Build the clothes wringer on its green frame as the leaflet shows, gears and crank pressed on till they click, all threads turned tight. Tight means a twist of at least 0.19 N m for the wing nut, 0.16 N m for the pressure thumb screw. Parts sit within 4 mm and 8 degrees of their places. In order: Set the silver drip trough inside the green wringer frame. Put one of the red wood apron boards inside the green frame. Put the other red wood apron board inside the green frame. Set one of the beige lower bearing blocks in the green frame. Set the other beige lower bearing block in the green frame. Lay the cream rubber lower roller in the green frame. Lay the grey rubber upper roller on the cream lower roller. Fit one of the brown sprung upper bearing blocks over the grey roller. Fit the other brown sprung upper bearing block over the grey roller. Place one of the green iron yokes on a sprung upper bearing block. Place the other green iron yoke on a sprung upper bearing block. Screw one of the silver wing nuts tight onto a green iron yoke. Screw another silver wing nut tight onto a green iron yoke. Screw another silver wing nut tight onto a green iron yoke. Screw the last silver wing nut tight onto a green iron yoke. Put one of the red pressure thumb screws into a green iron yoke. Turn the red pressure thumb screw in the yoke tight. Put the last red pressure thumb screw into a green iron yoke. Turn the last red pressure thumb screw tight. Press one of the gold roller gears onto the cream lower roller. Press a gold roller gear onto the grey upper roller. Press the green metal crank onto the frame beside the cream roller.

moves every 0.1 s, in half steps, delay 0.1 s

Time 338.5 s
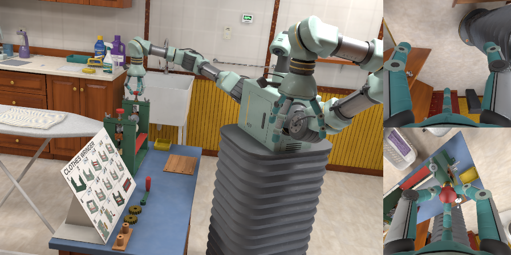C520 R440628711501600501597499524031t500479645i521512645m479513645e509581707 L570578472500600500464500593142t500582647i571459647m429459647e638537476

R505500503500644500500
R506500502500644500500
R506500502498644499500
R507500500500644500500
R507500500500644500500
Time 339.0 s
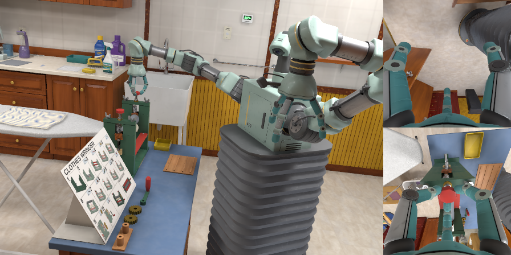C520 R440628712501600499570499428031t500479645i521512645m479513645e509583707 L570578472500600500464500593142t500582647i571459647m429459647e639537476

R507500500500644500500
R507500500500644500500
R507500497498646499500
R507500497498646499500
R507500497500644500500
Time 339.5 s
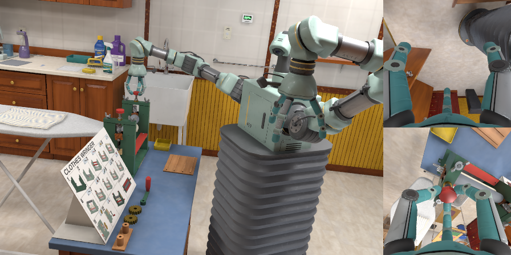C520 R441628712499600499473499404031t500479645i520512645m479513645e510586708 L570578472500600500464500593142t500582647i571459647m429459647e639537476

R505500496500644500500
R505500496500644500500e503504502
R505500496500644500500
R505500496500644500500
R503500495500644500500
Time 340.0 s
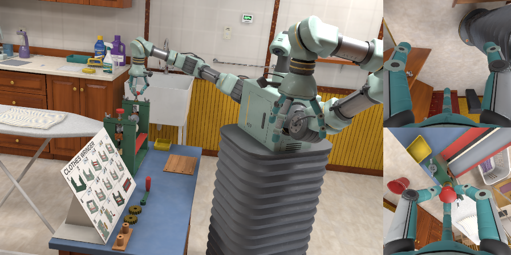C520 R441628711498600500403498476031t500479645i520513645m479513645e510587709 L570578472500600500464500593142t500582647i571459647m429459647e639537476

R502500497498638499500
R502500497498598499500
hold
R504500498500518500500
hold
